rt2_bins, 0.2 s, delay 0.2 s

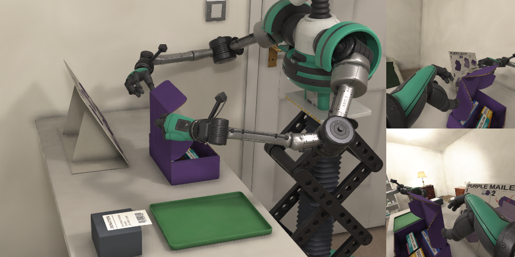R 582 -142 211, -14 82 -55, 80 42 42, 56, tips 14 11 124, 24 82 125, 6 83 125, -10 40 66, -21 39 59. L 575 164 207, -11 -83 -55, -88 33 -33, 50, tips 15 -14 125, 24 -80 126, 6 -80 125, -10 -40 66, -21 -39 60. Base. Camera 1052 1803 900, -29 -88 -38, -95 30 2

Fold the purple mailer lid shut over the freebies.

0 128 128 128 128 128 128 107 128 128 128 128 128 128 128 128 128 128 128 128 128 128 128 128 128 128 128 128 128 122 128 128 128 128 128 128 128 128 128 128 128 128 128 128 128 128 128 128
